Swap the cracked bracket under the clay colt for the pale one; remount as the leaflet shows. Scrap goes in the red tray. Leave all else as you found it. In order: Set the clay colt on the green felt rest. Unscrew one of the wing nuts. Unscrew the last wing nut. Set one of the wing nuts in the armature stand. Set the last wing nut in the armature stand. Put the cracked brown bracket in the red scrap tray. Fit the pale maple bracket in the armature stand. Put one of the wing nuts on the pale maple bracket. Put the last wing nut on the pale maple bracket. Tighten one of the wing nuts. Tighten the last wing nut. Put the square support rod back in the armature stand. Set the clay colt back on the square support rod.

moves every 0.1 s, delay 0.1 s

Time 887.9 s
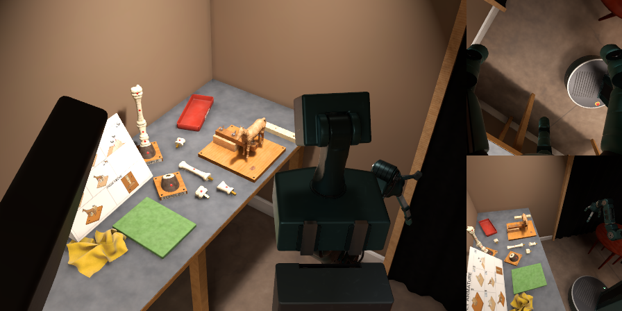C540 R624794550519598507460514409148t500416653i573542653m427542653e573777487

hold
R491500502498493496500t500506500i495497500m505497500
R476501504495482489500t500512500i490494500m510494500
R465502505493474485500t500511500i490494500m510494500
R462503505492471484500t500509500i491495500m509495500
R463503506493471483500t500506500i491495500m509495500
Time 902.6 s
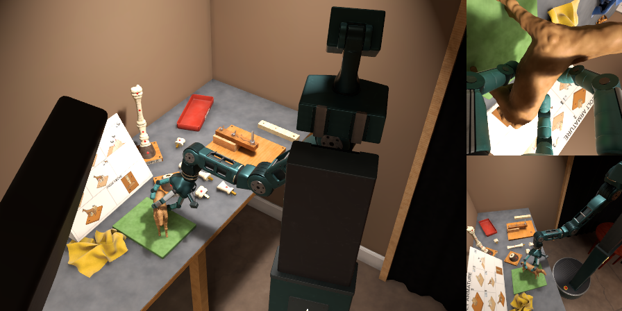C540 R430821581421557477443418492047t500457653i523513649m477513650e523773560

hold
hold
R501500500
hold
Rt500515497i499499500m501499500
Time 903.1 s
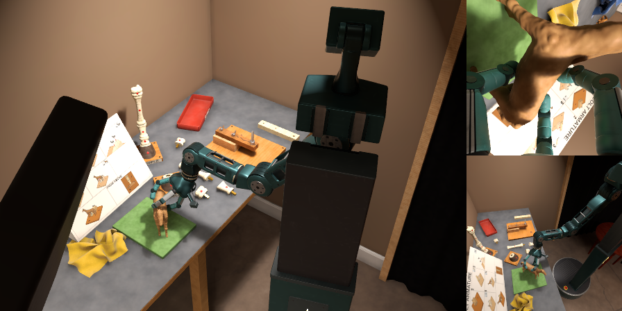C540 R430821581421557477443418492047t500457653i522513649m478513650e523773560

Rt500506498i508505502m492505502
R501501500t500494499i519511503m481511503
Rt500490500i523514503m477513503
Rt500488500i520512501m481511501
Rt500493500i510506500m490506500
Rt500498500i503502500m496502500
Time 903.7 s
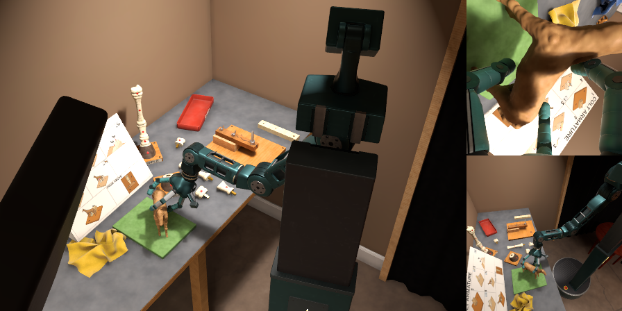C540 R430822581421557477443418492085t500448653i543525653m457525653e523773560

hold
R506495501t500501500
R520485505
R532479510500499500500
R537477514502497498500
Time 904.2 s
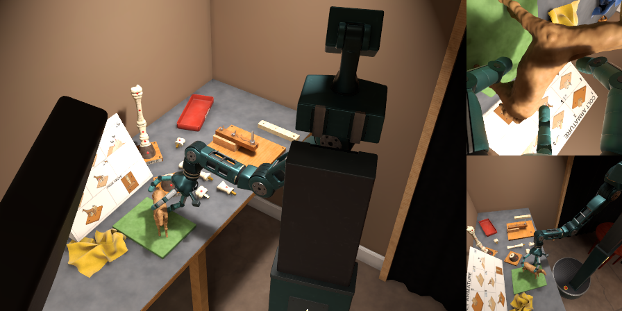C540 R434819582421557477443418492092t500446653i547527653m453527653e526775560

R538482519506494493500
R537491525511490486500
R535499530514486481500
R533504532516484479500
R533506532517483478500
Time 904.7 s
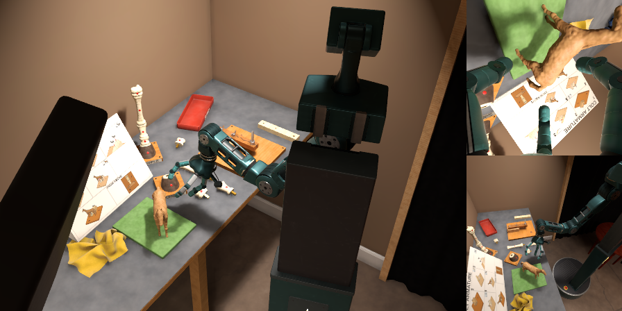C540 R453813592435573477433431473092t500446653i547527653m453527653e530776563

R534506531518483477500
R533505531519483477500
R533506531519483477500
R532506531518483477500
R533507530518484477500
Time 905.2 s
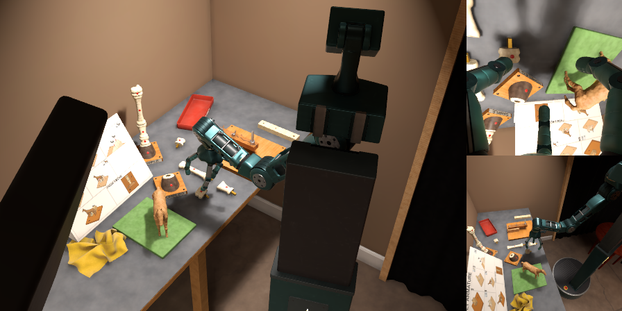C540 R471816609474596490428474436092t500446653i547527653m453527653e526772566

R533508530518483478500
R533508530519483478500
R527506525516486481500
R515503513509492489500
hold
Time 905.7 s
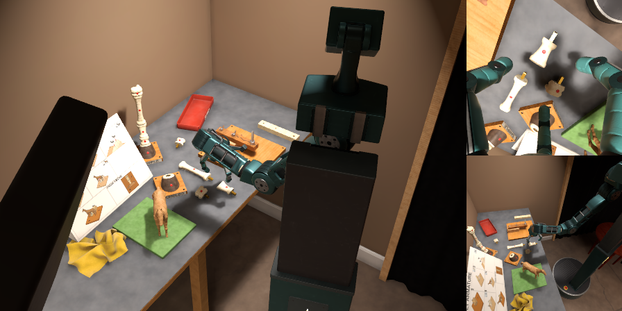C540 R488820625510598517447520417092t500446653i547527653m453527653e527775563

hold
hold
B502500501
B508500503
B519500506
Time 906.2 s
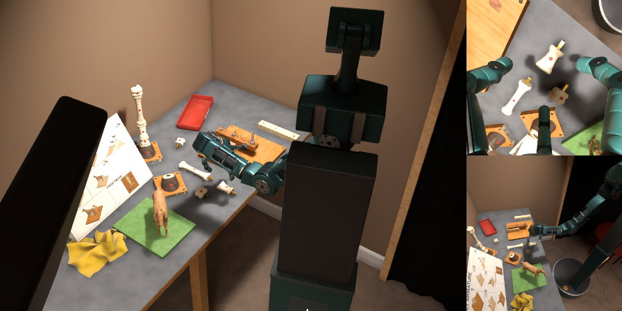C540 R490820626512597520450524417092t500446653i547527653m453527653e528775563

B530500509
B540500512
B549501515
B557501518
B563501519
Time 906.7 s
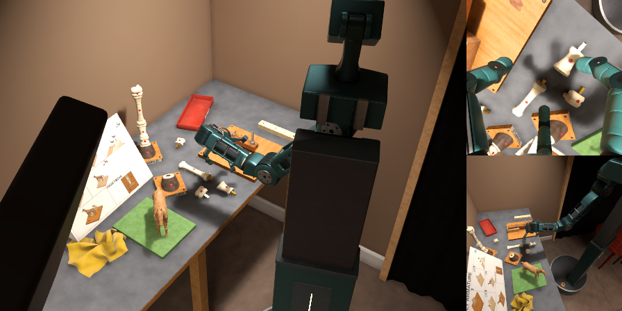C540 R490820639512597521453524415092t500446653i547527653m453527653e530775577

B567501519
B570501521
B571501522
B571502522
B569502521
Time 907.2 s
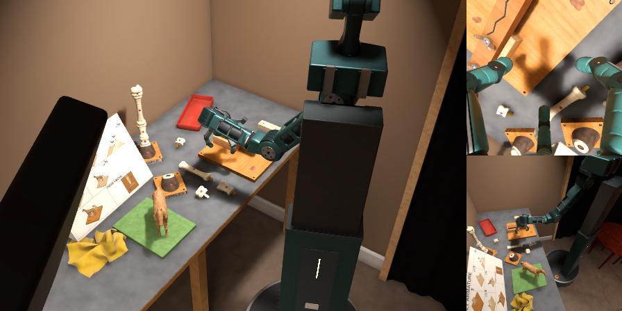C540 R489820667510597522459524412092t500446653i547527653m453527653e534775608

B565501518
B559501516
B551501515
B542501513
R500499498 B533500509
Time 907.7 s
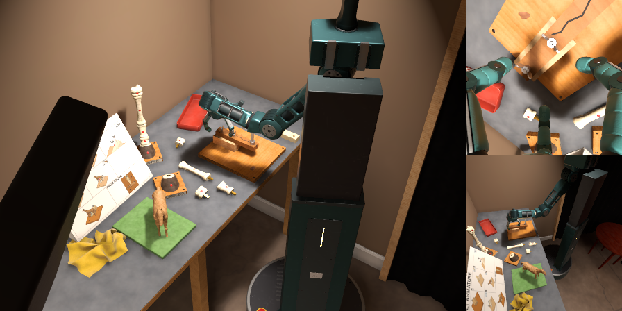C540 R486820693509597522466524409092t500446653i547527653m453527653e535775637

B523500506
B512500504
hold
hold
hold
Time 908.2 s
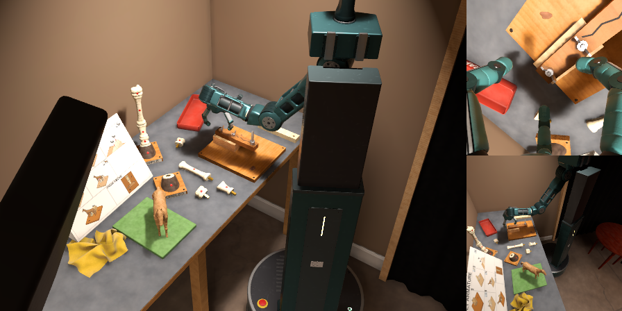C540 R485820702508597522467524408092t500446653i547527653m453527653e535775647

hold
hold
hold
Rt500506502i498499501m503499501
Rt500527505i490494506m510494505
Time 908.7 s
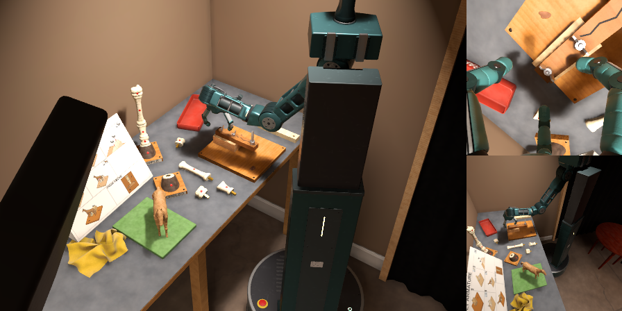C540 R485820702508597522467524408092t500446653i547527653m453527653e535775647

Rt500551502i479488509m521488508
Rt500567490i473484507m527484507
Rt500563478m522487504
Rt500540480i487492501
Rt500514491m506497500
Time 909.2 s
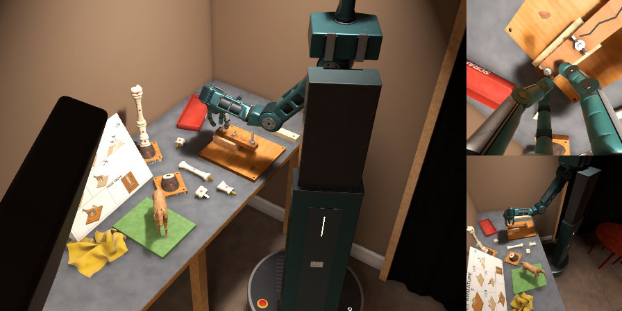C540 R485820701508597522467524409030t500515649i524514662m476514662e535775647

Ri494497498m506497498
Rt500491506i489494490m513493489
Rt500482511i494497472m506497473
Rt500476511i500500457m500500458
Rt500477509i509505462m490506463
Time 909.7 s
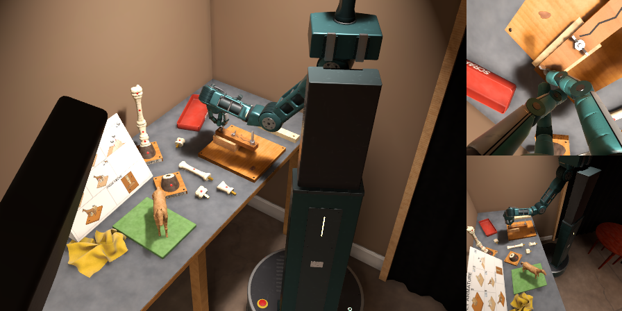C540 R485820701508597522467524409010t500523644i508505652m493504651e535775647

Rt500478510
Rt500482511i500500488m500500487
Rt500494502i502501496m498501496
hold
R505507500
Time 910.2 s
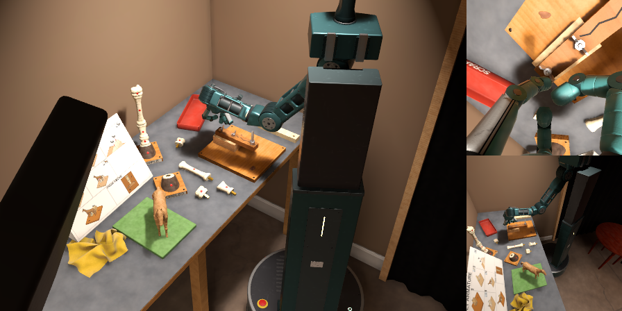C540 R485820701508597522467524409010t500502652i516509615m484509615e535775647

R514517500
R515523500
R508521500
R501513502
R499506505
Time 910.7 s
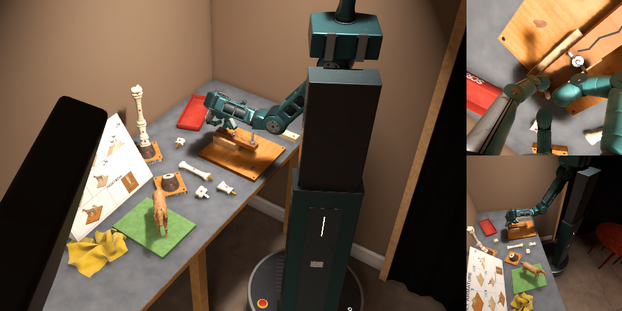C540 R490828701508597522467524409010t500500652i517510613m483510613e539778646

R497501508
R496500508
R495499507
R493499507
R491499506t500499501
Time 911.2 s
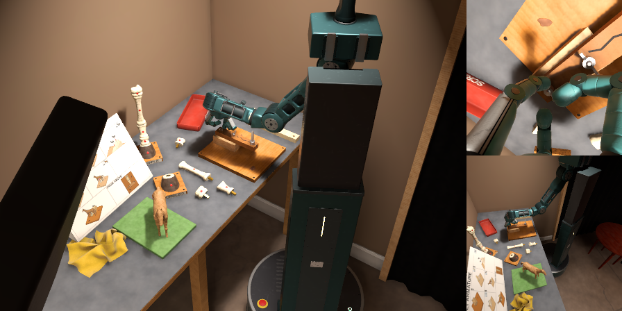C540 R488829704508597522467524408010t500501652i517510613m483510613e537776647

R487499505
R484500500t500499501
R482500493
R487500485
R494499479
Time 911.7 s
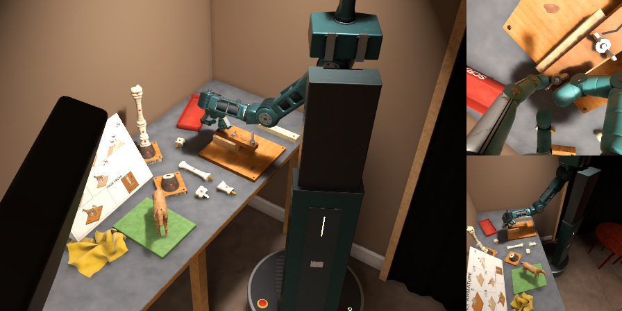C540 R482830705508597522467524409012t500498654i517510613m483510613e532772649

R505499479t500504498
R514500483t500505497
R520500492t500506497
R523500501
R521501510t500503499
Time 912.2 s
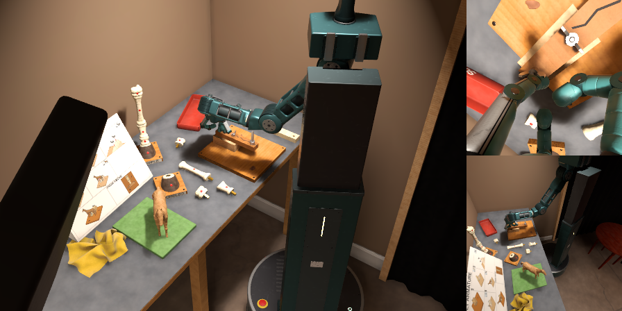C540 R484829697507597523468524408010t500500652i517510613m483510613e536776644

R515501518t500499501
R504501521
R493501521
R485501515t500496502
R479500508t500495502
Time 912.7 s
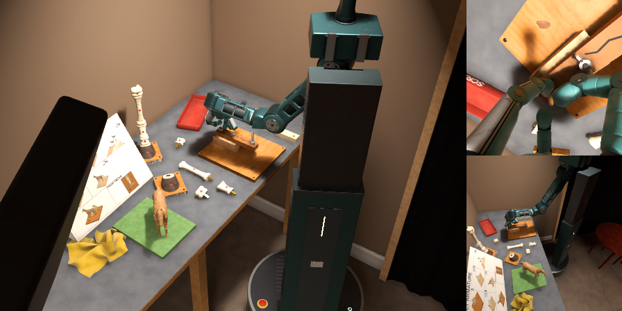C540 R489829704508597522468524408014t500505650i517510613m483510613e538777647

R478499497t500495502
R481499487t500496502
R490499481
R500500478t500501499
R510500481t500504498
